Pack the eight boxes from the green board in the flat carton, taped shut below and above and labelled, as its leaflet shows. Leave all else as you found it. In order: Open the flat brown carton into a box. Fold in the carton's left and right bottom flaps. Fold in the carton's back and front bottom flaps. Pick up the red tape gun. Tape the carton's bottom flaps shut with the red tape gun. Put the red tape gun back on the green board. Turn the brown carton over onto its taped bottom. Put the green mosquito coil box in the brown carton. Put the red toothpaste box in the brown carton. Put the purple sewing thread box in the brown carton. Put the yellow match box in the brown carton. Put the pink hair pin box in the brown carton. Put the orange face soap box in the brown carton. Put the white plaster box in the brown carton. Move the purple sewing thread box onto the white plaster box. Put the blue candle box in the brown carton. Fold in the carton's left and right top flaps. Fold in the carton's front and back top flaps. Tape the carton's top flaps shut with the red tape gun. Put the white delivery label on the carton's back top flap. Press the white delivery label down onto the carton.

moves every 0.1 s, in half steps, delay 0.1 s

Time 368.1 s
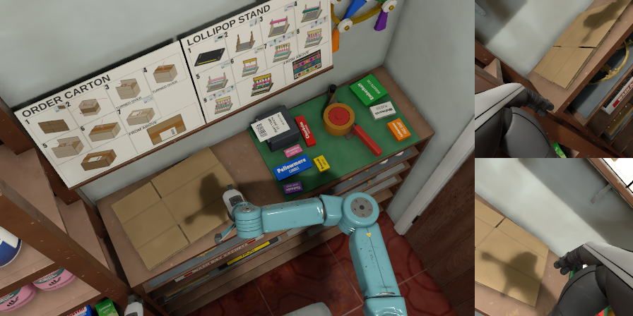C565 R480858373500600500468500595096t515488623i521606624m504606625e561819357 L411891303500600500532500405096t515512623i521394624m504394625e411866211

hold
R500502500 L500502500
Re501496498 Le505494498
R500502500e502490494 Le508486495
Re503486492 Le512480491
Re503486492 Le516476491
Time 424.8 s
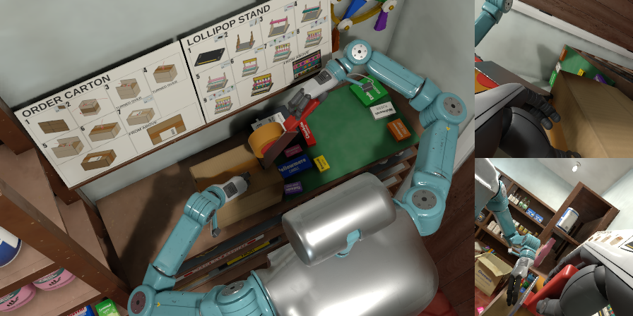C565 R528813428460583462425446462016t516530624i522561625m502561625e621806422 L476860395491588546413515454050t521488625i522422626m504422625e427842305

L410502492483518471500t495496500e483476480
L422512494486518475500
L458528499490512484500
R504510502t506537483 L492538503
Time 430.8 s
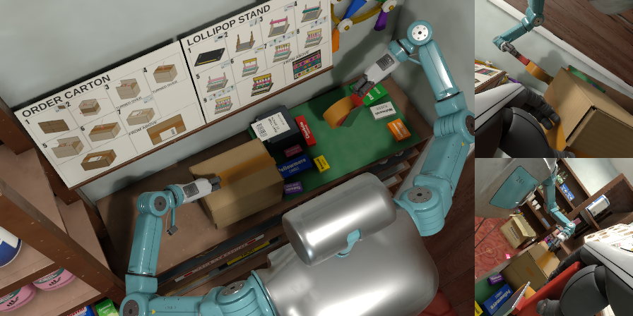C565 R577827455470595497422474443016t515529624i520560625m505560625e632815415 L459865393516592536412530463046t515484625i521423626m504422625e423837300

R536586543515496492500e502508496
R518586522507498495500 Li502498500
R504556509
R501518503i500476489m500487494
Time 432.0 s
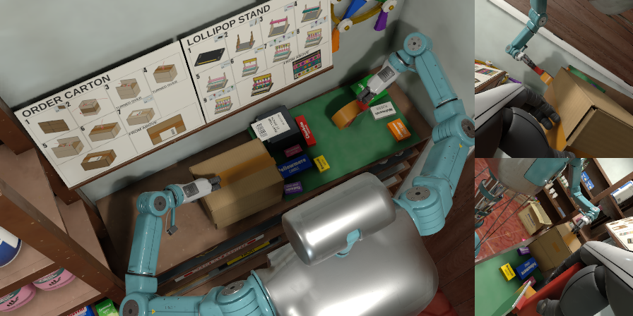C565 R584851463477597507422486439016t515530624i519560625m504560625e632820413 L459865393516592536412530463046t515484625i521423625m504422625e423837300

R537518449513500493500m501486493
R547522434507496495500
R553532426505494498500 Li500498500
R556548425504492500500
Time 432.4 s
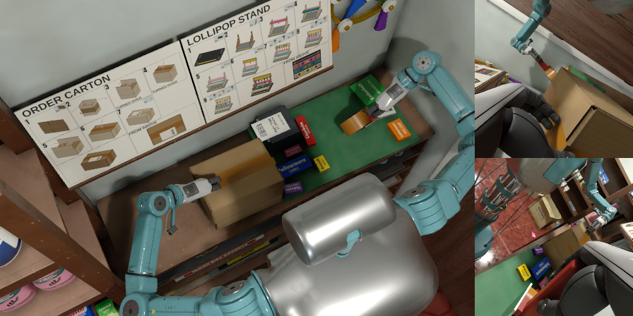C565 R593856452481597516422495437015t515530623i519560625m504560625e647818402 L459865393516592536412530463046t515484625i521423626m504422625e423837300

R554564424506492501500
R551580431506492501500e526370471 Le502502501
R549594444506494501500
R538602465505498503500t506536483m501487494
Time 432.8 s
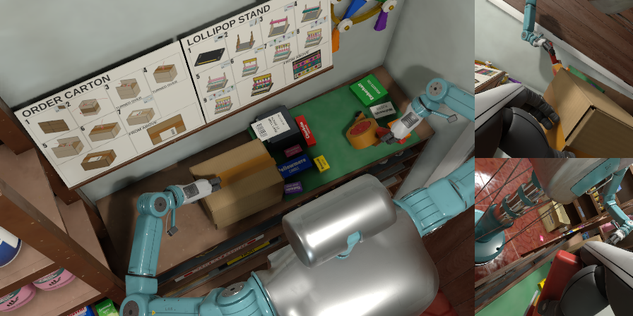C565 R603868435480596520426499433015t514530623i519561625m504560625e659792391 L459865393516592536412530463046t515484625i520422625m504422625e423837300

R522606484502498501500 Li502500501
R497594510500498500500
R472578542
R456564565
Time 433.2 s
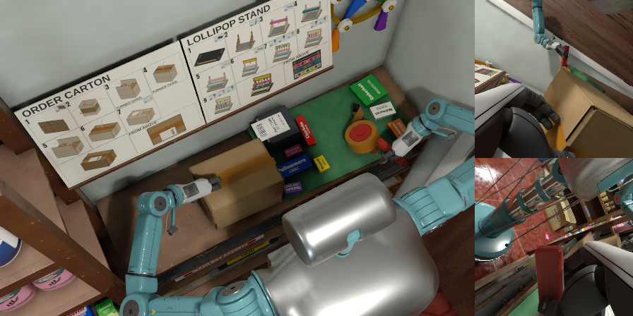C565 R606888434479595523427500431016t515531623i519562626m505561625e659798391 L459865393516592536412530463046t515484625i521423625m504422625e423837300

R448550577
R448542572t504535484i501473487m499485493
R452540563
R465540547
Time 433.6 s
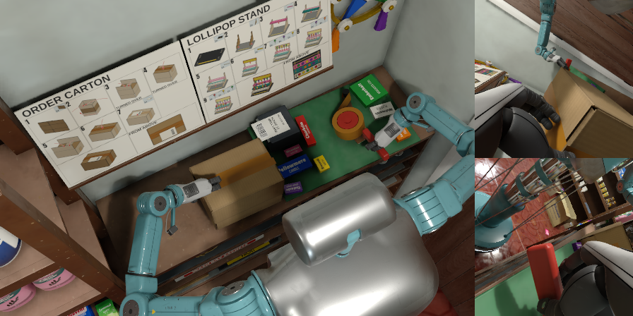C565 R596898448479595523427500432015t516531623i519562626m504561625e650825396 L459865393516592536412530463046t515484625i521423626m504422625e423837300

R477538527
R489528512m502488495
R495514506
hold
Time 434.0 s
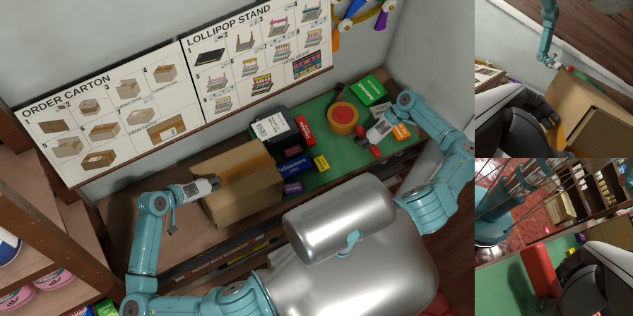C565 R592904453479595523427500432015t518530623i520562626m504558624e640833400 L459865393516592536412530463046t515484625i521423626m504422625e423837300

hold
R499498502500500500500
Rt499536484m500490496
hold
hold
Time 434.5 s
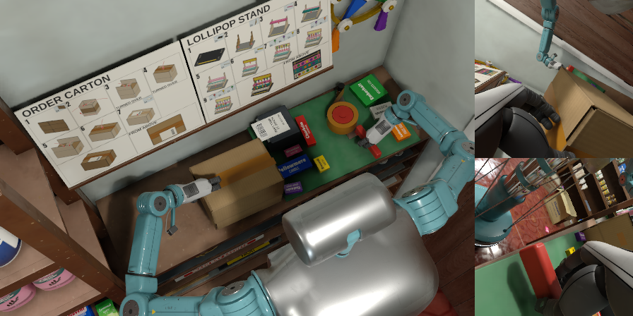C565 R592904453478595523427500432015t518530623i520561626m505558624e640833400 L459865393516592536412530463046t515484625i521423626m504422625e423837300

R499504502t499532487i500477490m500491496
Rt499514496i500490497m500496499
Rt500500499i499500500m500501500
Rt499500499i496502500m500502500 Li500498500
Rt499499500i498502500m500502500
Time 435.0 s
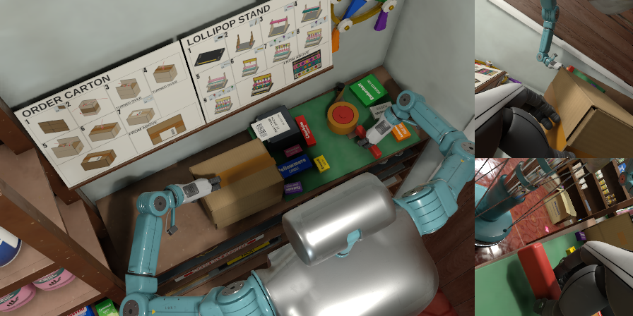C565 R592904453479595523427500432018t519527624i521562626m504559624e640833400 L459865393516592536412530463046t515484625i521423626m504422625e423837300

Rt499499500i499502500m500503500
Rt499497500i499505499m500505500
Rt497494500i500507499m500509500
Rt497495501i501505500m500508501
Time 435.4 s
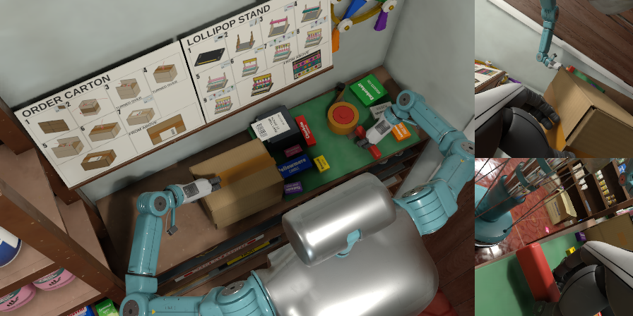C565 R592904453479595523427500432025t519525624i520566625m504563624e640833400 L459865393516592536412530463046t515484625i521422625m504422625e423837300

Rt497499501i501503500 Li501499501
R500498500t498499500i501502500m500504500
R500472500t499496500i500506500m500507500
R499442502
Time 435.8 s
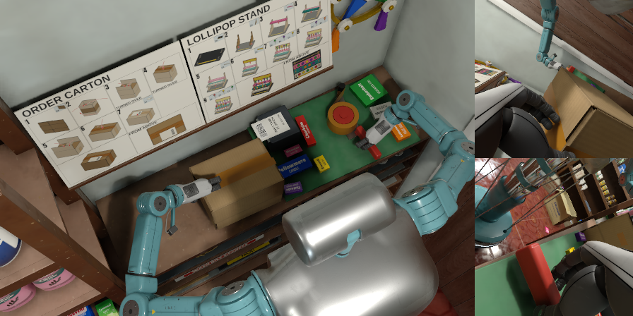C565 R592904453479595523427500432033t515522624i521571625m504570625e640833400 L459865393516592536412530463046t515484625i521423625m504422625e423837300

R500444500508506506500i500504500
R503470499520514514500
R505492498526520520500
R504502497531524523500
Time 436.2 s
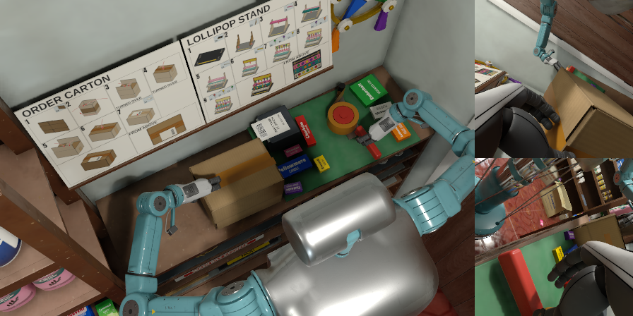C565 R592894453474591533422501437043t515518624i521576625m504576625e648827397 L459865393516592536412530463046t515484625i521423625m504422625e423837300

R502506496533526523500 Li502499500
R504506497533524523500
R504506500521516515500e520490470
R503504499508508506500
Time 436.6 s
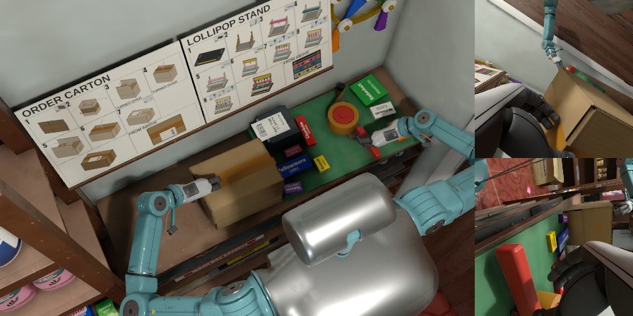C565 R592894453469576557413500452044t515518624i521576625m504576625e657822387 L459865393516592536412530463046t515484625i521423625m504422625e423837300

R501502503502502501500 Li501499501
R500502500
hold
hold
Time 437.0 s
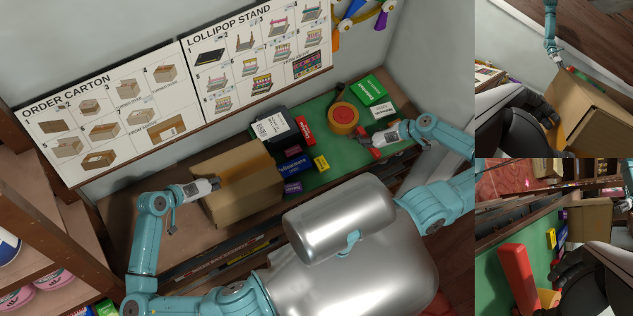C565 R592894453469574559412500453044t515518624i521576625m504576625e658822386 L459865393516592536412530463046t515484625i522423625m504422625e423837300

hold
hold
hold
R502502501
Li500498500
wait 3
R498520499500502500500t500505500i500496500m500496500 Li501499501
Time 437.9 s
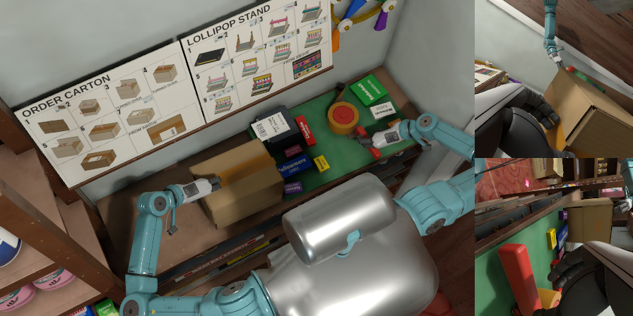C565 R593894453469575559412500453044t515518624i521576625m504576625e658822385 L459865393516592536412530463046t515484625i521422625m504422625e423837300

R497540496i500495500
R499548497500504500500t500502500i500499500m500501500
R499546497t501508499i500496500m500498500
R498530499t500502500i500498500
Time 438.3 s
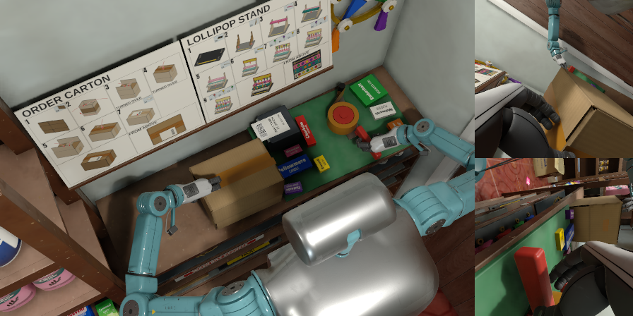C565 R592902453470575559411500455037t515521624i521573625m504574625e656827384 L459865393516592536412530463046t515484625i521423625m504422625e423837300

R500512500t500504500i500495500m500495500
R500504500t499503500i500495500m500496500
R500504500i500495500m500496500
R499504502t500504500i500495500m500495500
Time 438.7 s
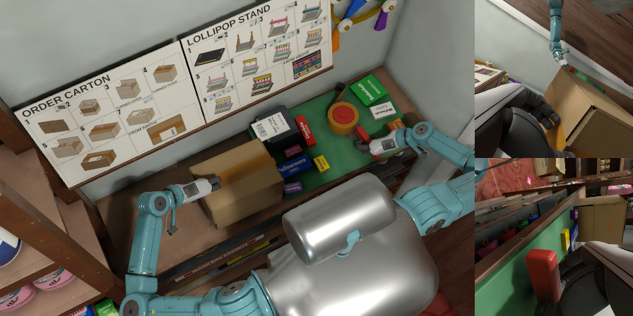C565 R592905452470574560411500455028t515526624i521568625m504570625e655831383 L459865393516592536412530463046t515484625i521423625m504422625e423837300

Ri500495500
R500504500t500499500i500495500m500496500
Rt500498500i500495500m500495500
Ri500500499
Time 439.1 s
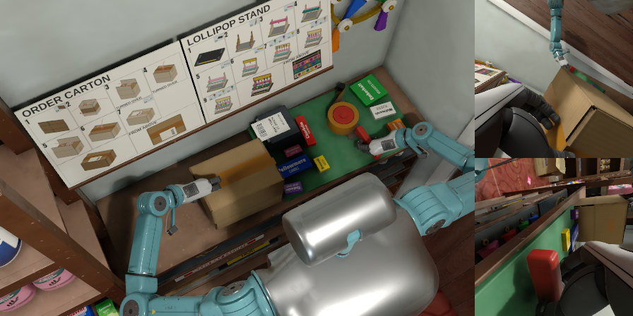C565 R592906452470574560411500455021t515527624i521562626m504564625e654831383 L459865393516592536412530463046t515484625i521423625m504422625e423837300

R501500503i500501500m500495500
Rm500495500
Rt501515496i500490497m500496498
R501490503t503529490i499480493m500492496
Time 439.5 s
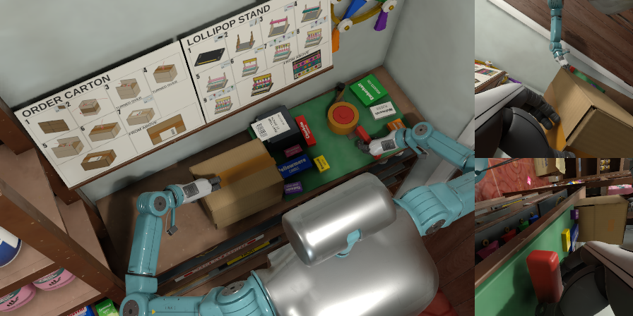C565 R592905452470575560411500455021t515526624i521563626m504560626e654831383 L459865393516592536412530463046t515484625i521423625m504422625e423837300

R501476503t505539482i499475488m500488493
R497456505t505537483i498476489
R495440509t506537483i499475488m501486493e518448514
R494430512499500502500t507536484m501485493e517442515
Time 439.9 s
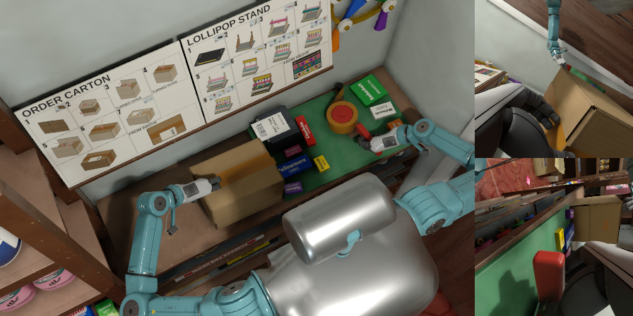C565 R592899453470575560411500455016t513530623i522559625m503562626e656827384 L459865393516592536412530463046t515484625i521423625m504422625e423837300

R493424514498498504500i497476489m501484492e512444515
R490418520500496504500e508446515
R489414526500496504500e504446518
R487410529499496506500
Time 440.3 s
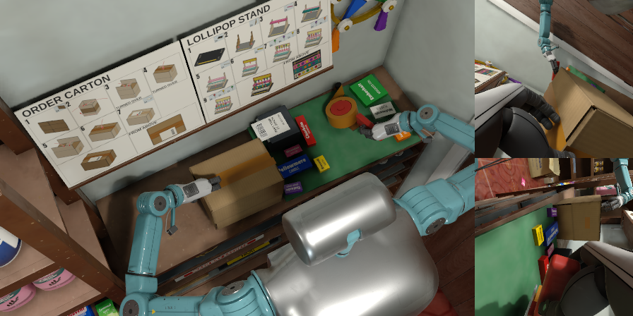C565 R591883456468575558411499454016t513530624i520559625m504562626e659815388 L459865393516592536412530463046t515484625i521423625m504422625e423837300

R485410529495496506500 Li502498500
R488414510480500499500
R493426492466506492500
R494440495459510488500
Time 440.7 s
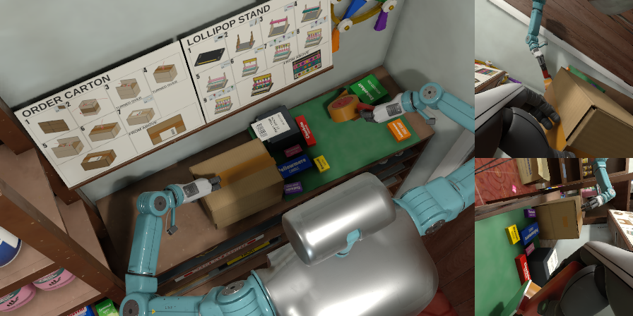C565 R588864459468581550412494453016t514530624i519559625m504561626e659805391 L459865393516592536412530463046t515484625i522423625m504422625e423837300

R491452509459512488500 Li501498501
R490464520459514488500 Li501499501
R489470526459514488500
R490476533463514490500
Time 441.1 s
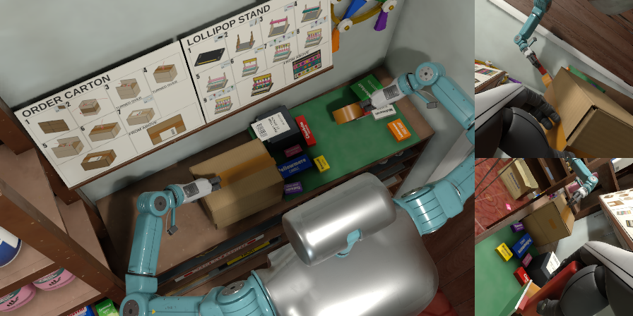C565 R587856460480595525407490464016t515529624i519560625m504561625e653815397 L459865393516592536412530463046t515484625i522423625m504422625e423837300

R489482539466514492500 Li500498501
R491488540471512494500
R490492537478510495500
R492482529485506495500
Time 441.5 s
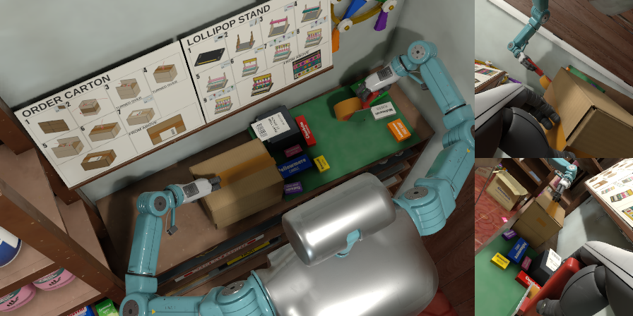C565 R586853466487599503404488475016t516530624i519560625m504560625e639820409 L459865393516592536412530463046t515484625i521423626m504422625e423837300

R494462520492502498500i501474488m500487494 Li501498500
R499460511497500501500
R500478504
hold
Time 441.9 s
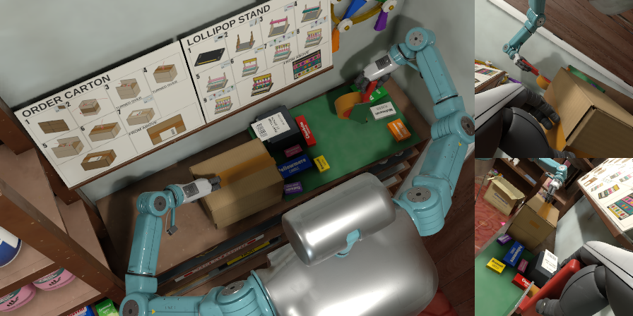C565 R585847470489599497403489477015t517530624i518560625m503560625e631818415 L459865393516592536412530463046t515484625i521422625m504422625e423837300

Rt502536483
hold
R496488495 L508508497497500505500t500498499i501501500m500502500
R481450475497494505500 L522486496503494513500t500495499i500502500
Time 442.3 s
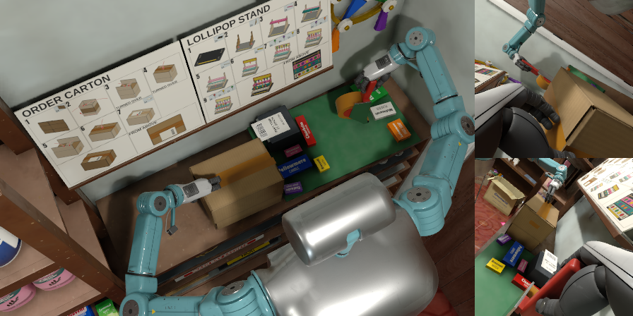C565 R585847470489599497403489477015t517530624i518560625m503560625e631818415 L459865393516592536412529463046t515484625i521423625m504423625e423837300

R470412453494488508500t500536484i501473487 L544468493509488522500t500490498i500506499m500503499
R465396442491484509500 L570468495518480531500t500488498i500507499m500503499
R464396439491484509500 L589482496522476536500t500503500i500500501m500500501
R462396442491486509500 L601492500523478534500i500497501m500499501
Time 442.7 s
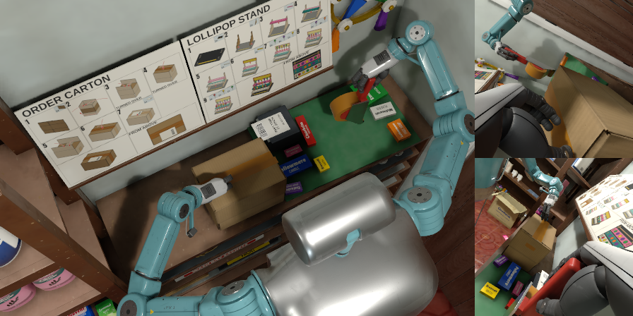C565 R579832461486599492406484471015t516530624i521560626m503560625e632815415 L467861393499591542412519457033t515475623i521428624m504426625e422836299

R459396443491486509500i498475488m502486493e490466511 L599496508520480531500
R449400442491486509500e487462512 L590508517513486518500t500503501
R437408443493488510500 L577520521
R419422448492492512500 L545530514502498501500
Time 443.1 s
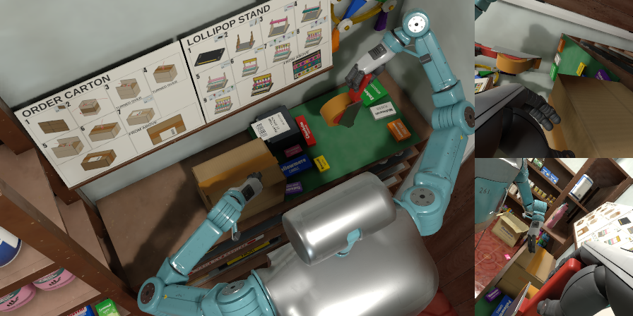C565 R570810449482597485410477463016t514530624i521560625m505561626e629808418 L487860395474582552416507447042t515482624i521425625m504425626e432847310

R405432454492496512500 L515528505
R397440456493500510500
R393446459495500511500 L498518499i501499500
R394448462494500512500 Lt505499500
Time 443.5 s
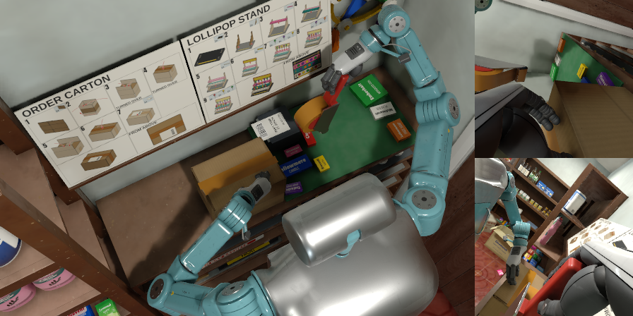C565 R548794436476595479413469461016t514530624i521560625m505561626e618805423 L493863397473580553417508446043t512483624i520426625m504425626e437851314

R394450462494500512500e434482516 Lt505498500
R391454458495500511500e431480512 Lt506498500i502498501
R389458457495500511500e428480508 Lt507497500
R388464456495500511500e426482505 Li503498501
